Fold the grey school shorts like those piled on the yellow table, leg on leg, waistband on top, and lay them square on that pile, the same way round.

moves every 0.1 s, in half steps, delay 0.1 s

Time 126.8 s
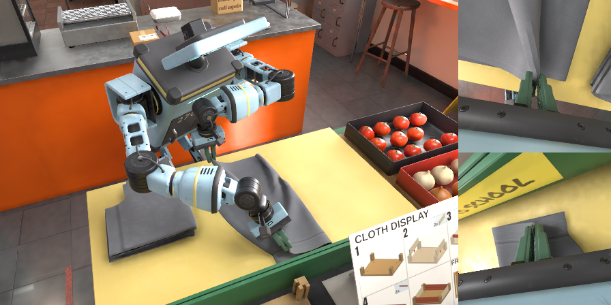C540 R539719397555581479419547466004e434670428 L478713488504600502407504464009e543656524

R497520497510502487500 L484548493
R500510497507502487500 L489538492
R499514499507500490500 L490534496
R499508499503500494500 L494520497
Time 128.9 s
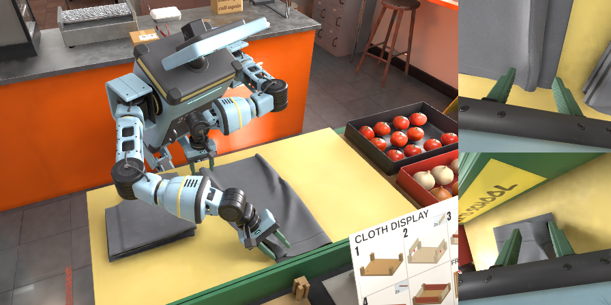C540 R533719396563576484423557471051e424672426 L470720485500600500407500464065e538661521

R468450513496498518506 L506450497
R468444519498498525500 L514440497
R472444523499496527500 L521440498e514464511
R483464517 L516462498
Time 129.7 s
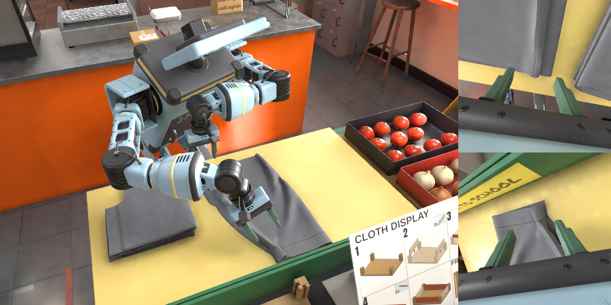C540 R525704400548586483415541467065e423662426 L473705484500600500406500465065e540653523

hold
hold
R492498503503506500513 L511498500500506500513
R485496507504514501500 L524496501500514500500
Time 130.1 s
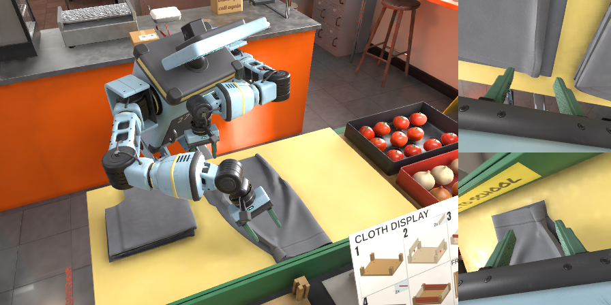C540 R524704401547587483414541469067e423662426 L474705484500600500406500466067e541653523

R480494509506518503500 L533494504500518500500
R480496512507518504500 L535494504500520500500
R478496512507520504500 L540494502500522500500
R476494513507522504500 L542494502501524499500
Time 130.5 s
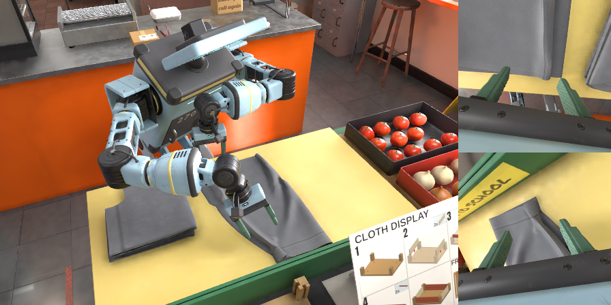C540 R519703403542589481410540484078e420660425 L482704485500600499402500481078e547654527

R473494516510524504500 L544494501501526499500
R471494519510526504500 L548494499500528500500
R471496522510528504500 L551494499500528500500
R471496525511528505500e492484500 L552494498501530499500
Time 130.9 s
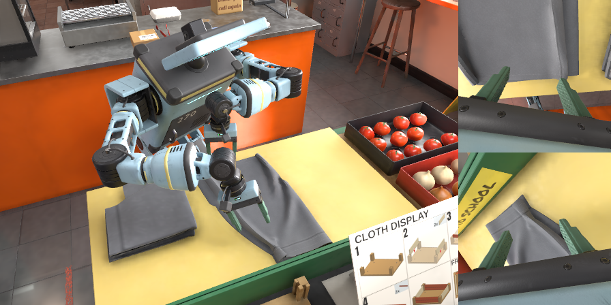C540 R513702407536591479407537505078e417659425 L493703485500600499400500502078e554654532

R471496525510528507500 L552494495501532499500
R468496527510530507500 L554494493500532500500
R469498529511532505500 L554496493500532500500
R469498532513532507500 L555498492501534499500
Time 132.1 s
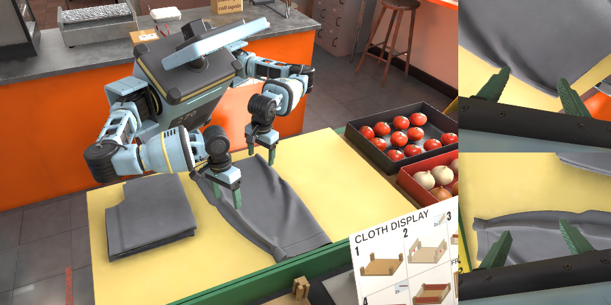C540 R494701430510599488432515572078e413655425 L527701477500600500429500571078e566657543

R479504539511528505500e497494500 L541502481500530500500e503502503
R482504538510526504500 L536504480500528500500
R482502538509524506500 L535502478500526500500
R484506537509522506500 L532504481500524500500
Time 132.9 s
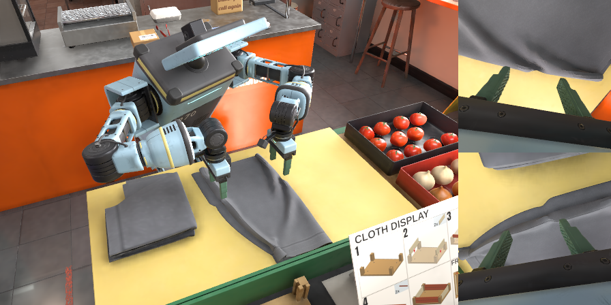C540 R487703445501600499461501592078e412655425 L541703469500600500461500592078e565658542

R495502514 L511502491500510500500
hold
hold
hold
R503510500501500499500 L503508500
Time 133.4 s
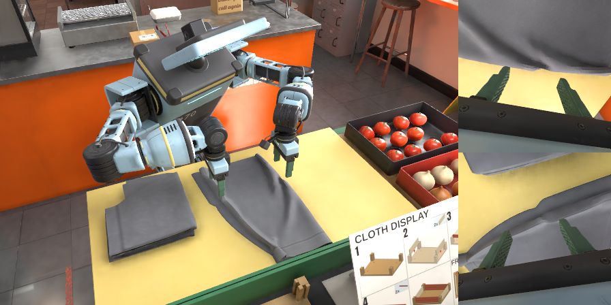C540 R486703447500600500464500593078e413655425 L542703468500600500465500594078e564658541

R503520500503498497500 L503518500
R503526500503496494500 L501526499
R504530501503494494500 L500528500
R506534500503494494500 L500532500
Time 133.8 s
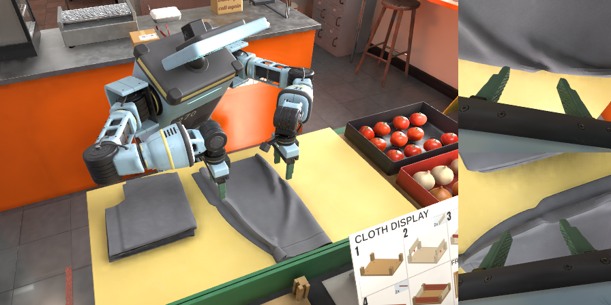C540 R487707447503600501462500593078e411658425 L543707468500600500465500594078e565661541

R506538500503494494500 L501536499
R506540500503494494500 L503538497e500512500
R506540500503494491500 L501538499
R506540500503494491500 L503536500
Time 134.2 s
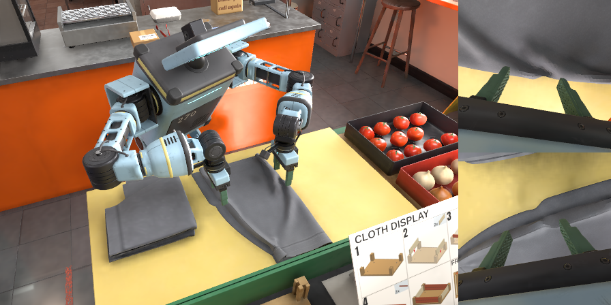C540 R488716447507600504458499591078e409662425 L543715468500600500465500593078e565665541

R504538501503494494500 L503536500
R506534500503494494500e494510500 L501534499
R506532500503494494500 L500530500
R504526499503496494500 L500524500
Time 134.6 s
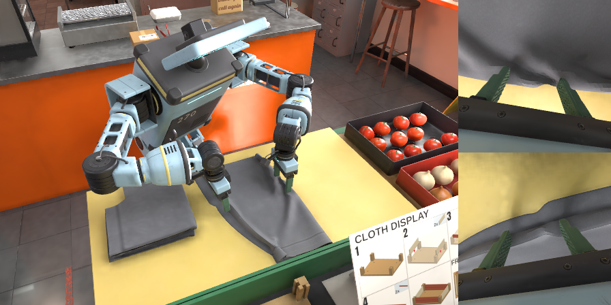C540 R490724447511599506454500589078e408666425 L543723467500600500464500593078e565669541

R503522500501496496500 L500520500
R501514501 L500514500
hold
R500500500
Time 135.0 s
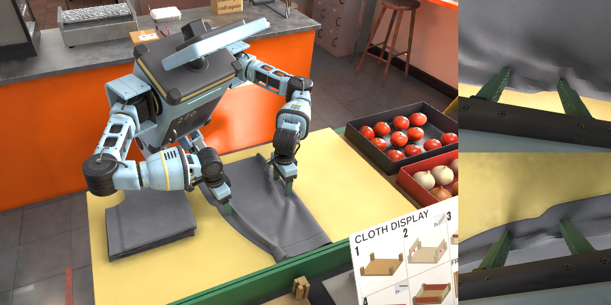C540 R490727447514599508452500587077e408667425 L543726467500600500464500593078e565670541

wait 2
R500504500 L500504500
R500506500500500500496 L500506500500500500495
hold
R501506499500500500497
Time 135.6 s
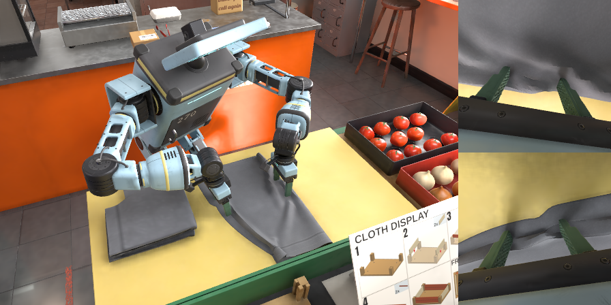C540 R490728447514599508451500587074e407667425 L543726467500600500464500593073e565670541

hold
hold
R500504500500500500497 L501504499500500500495
hold
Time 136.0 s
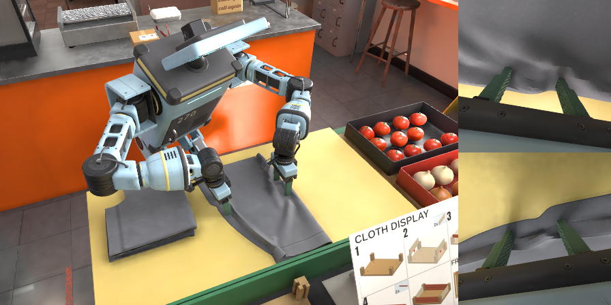C540 R490728447514599508451499587068e408668425 L543726467500600500464500593068e565670541

hold
R500506500499500499494 L500504500500500500494
hold
hold
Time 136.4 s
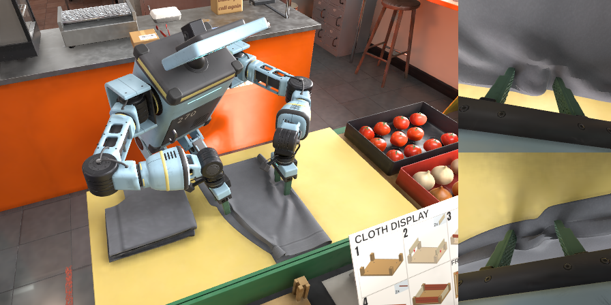C540 R490728447514599508451500587062e407668425 L543726467500600500464501593063e565670541

R500506497
R500506497499500501495 L500504500501500501495
hold
hold
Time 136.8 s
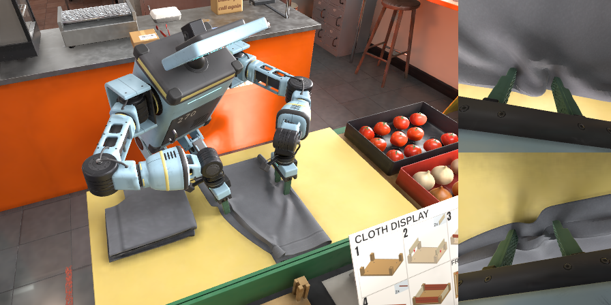C540 R490728447514599508451500587058e408668425 L543726467500600500464500593058e565671541

hold
R500506500500500500494 L500504500500500500494
hold
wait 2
R500504500500500500495 L501504501500500500495
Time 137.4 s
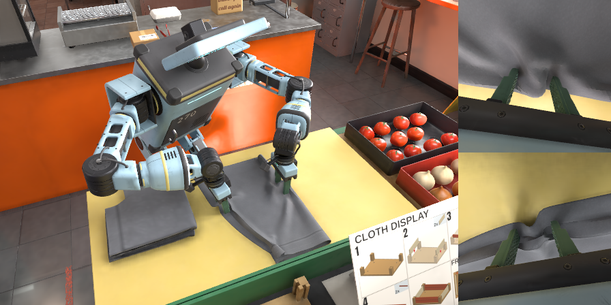C540 R490728447514599508451500587052e408668425 L543726467500600500464500593052e565671541

hold
R500506497 L501504499500500500497
hold
R500504500500502500495 L500504500501500499497
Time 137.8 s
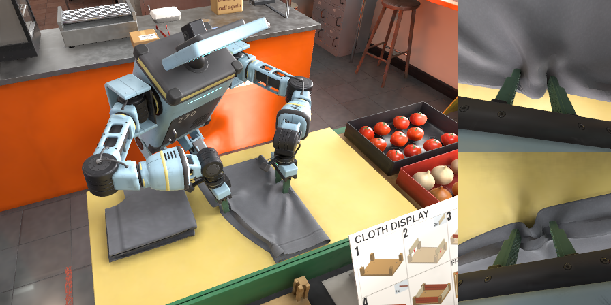C540 R490728447514599508451500587047e407668425 L543726467500600499464500593045e565671542

hold
R499506499500500500497 L500504500500500500497
hold
R500506500499500501497 L501504501500500500497
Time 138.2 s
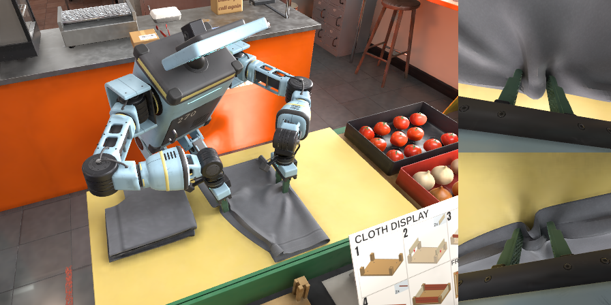C540 R490728447514599508452500588040e407668425 L543726467500600500464500593040e565671541

hold
R500504500500500500497 L501504499500500500497
hold
R500506497500500500497 L500504500500500500496
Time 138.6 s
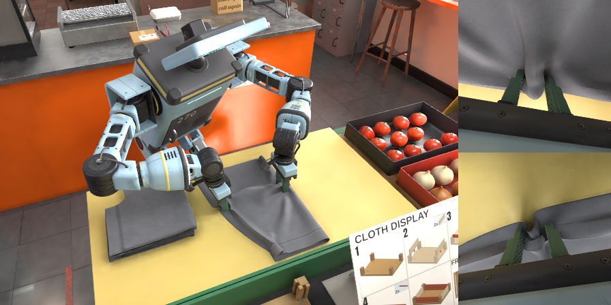C540 R490728447514599508452500588035e407668425 L543726467500600499464501593035e565671541

hold
R499504499499500501497
hold
R500506500500500500497 L501504501501500501495
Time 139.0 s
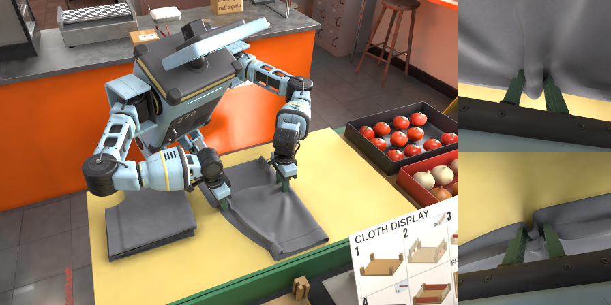C540 R490728447513599508452500588029e407668425 L543726467500600499464501593032e565671542

hold
hold
hold
R500506500500500500494 L500504500501500499494
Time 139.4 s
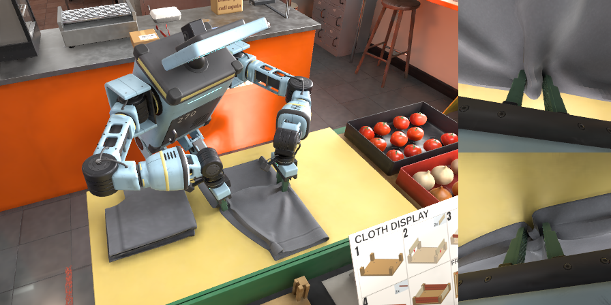C540 R490728447514599508452500588027e407668425 L543726467499600500464500593027e565671542

hold
hold
hold
R500506497499500501495 L501504499500500500494
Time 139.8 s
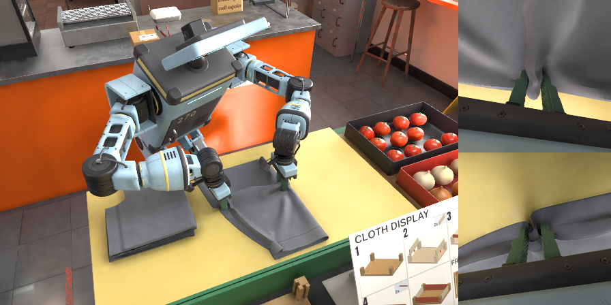C540 R490728447514599508452500588021e407668425 L543726467500600500464500593022e564671541

hold
hold
hold
R500506500500500500491 L501506499500500500491
R500506500500500500491 L501506499500500500491
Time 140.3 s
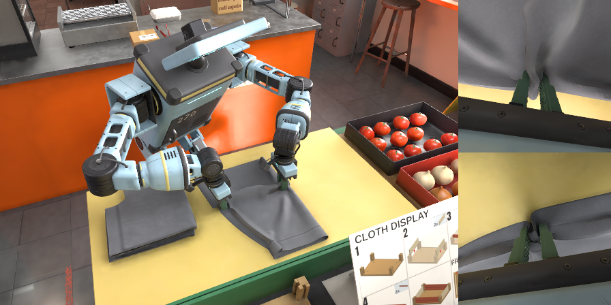C540 R490728447514599508452500587012e407668425 L543726467500600500464500593012e564671541

R499506499500500500495 L503506500500500500495
R499506499499500501495 L501506501500500500495
L503506500500500500495
L503506500500500500495
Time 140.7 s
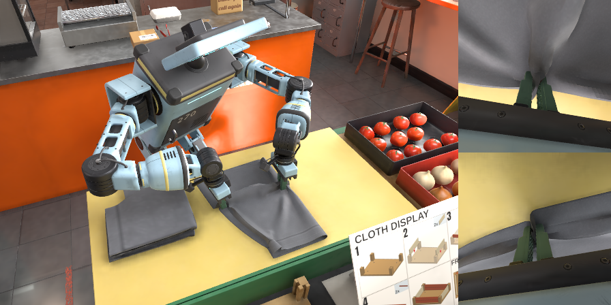C540 R490728447514599508451500587007e407668425 L543726467500600500465500594009e565671541

hold
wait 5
R500494497 L501494499
R500482497500502503500 L501482499
R500468500500504503500 L501470499
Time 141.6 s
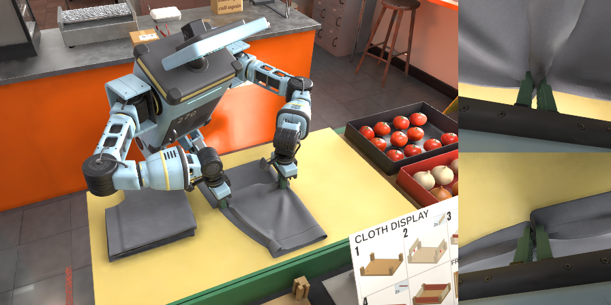C540 R490727447514599508451500587007e407667425 L543725467500600500465500594009e565670542

R500460500499504501500 L501464499e499476496
R500456500497504503500 L500458500e499470496
R500452500499504504500 L500454500
R500448500499504504500 L501450499
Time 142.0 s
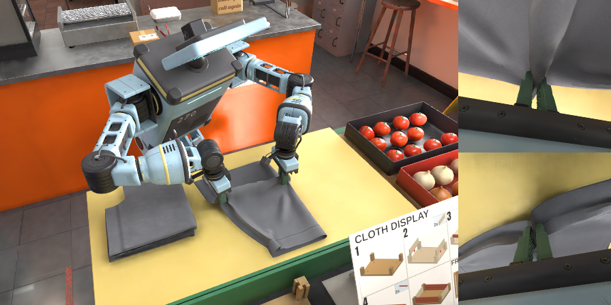C540 R490718447512599506454500589007e409663425 L543717467500600500465500594009e565664541

R500448500499504501500 L501450499
R500448500499504501500 L501452499
R500450500499504504500 L501454499
R500454500499504504500e507470501 L500456497
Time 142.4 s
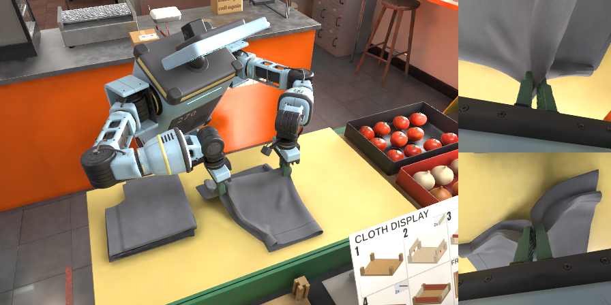C540 R490706447510599505457500590007e410658425 L544706467500600500465500594009e564659541

R500460500 L500460500501498499500
R500466500499504501500 L500466500
R499472501 L500474500500500500500
R499484501 L501484499
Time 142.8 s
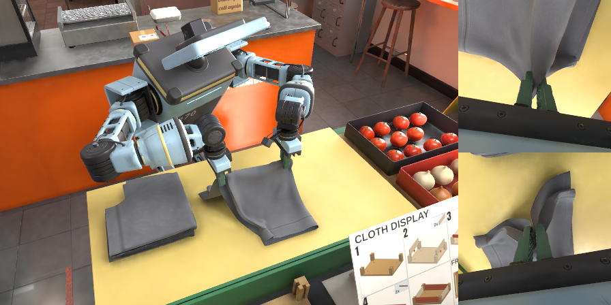C540 R490698447508600504459500591007e411653426 L544698467500600500464500593009e563655540

R500494500
hold
hold
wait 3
R501488499499504501500 L501488496497502500500
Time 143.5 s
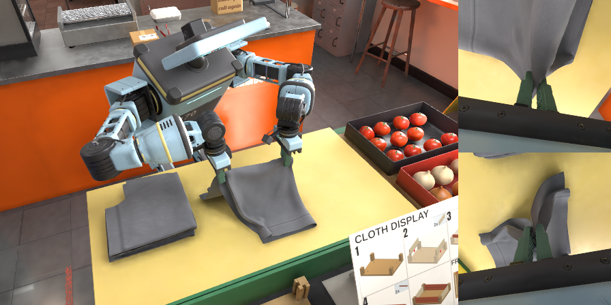C540 R490697447508600504459500591007e411653426 L544697466500600500464500593009e563655540

R503476497499506501500 L503476491493506499500
R504468499497508500500 L505468489490508499500
R504466499496510501500 L505466489489508500500
R506462497496510501500 L507462484487508499500e503478506
